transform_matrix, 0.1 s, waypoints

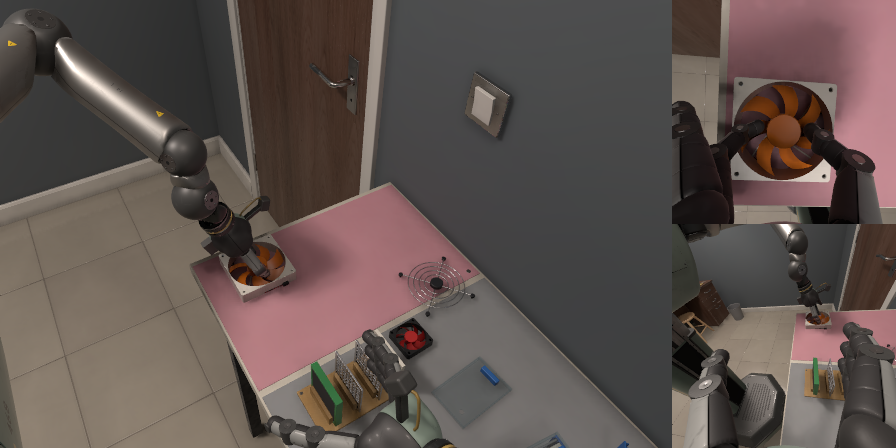R 435 -151 277, -18 93 -33, 98 17 -7, 126, tips 0 -75 145, 23 74 147, 0 74 147, -23 74 147. L 513 264 32, 38 -2 -92, -1 -100 2, 45, tips 0 32 145, 23 -98 133, 0 -31 147, -23 -98 133. Camera 285 -385 846, 37 58 -72, 85 -52 2
right matrix: 0.008 0.983 -0.184 0.435 0.340 0.170 0.925 -0.151 0.941 -0.070 -0.332 0.277; gripper: 0.126; thumb: 0.000 -0.075 0.145; index: 0.023 0.074 0.147; middle: 0.000 0.074 0.147; ring: -0.023 0.074 0.147
left matrix: 0.923 -0.014 0.384 0.513 -0.006 -1.000 -0.023 0.264 0.384 0.019 -0.923 0.032; gripper: 0.045; thumb: 0.000 0.032 0.145; index: 0.023 -0.098 0.133; middle: 0.000 -0.031 0.147; ring: -0.023 -0.098 0.133

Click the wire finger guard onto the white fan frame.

right matrix: 0.008 0.983 -0.184 0.435 0.340 0.170 0.925 -0.151 0.940 -0.070 -0.333 0.277
left matrix: 0.924 -0.014 0.383 0.513 -0.011 -1.000 -0.008 0.264 0.383 0.003 -0.924 0.037; gripper: 0.041; thumb: 0.000 0.028 0.145; index: 0.023 -0.102 0.129; middle: 0.000 -0.027 0.147; ring: -0.023 -0.102 0.129
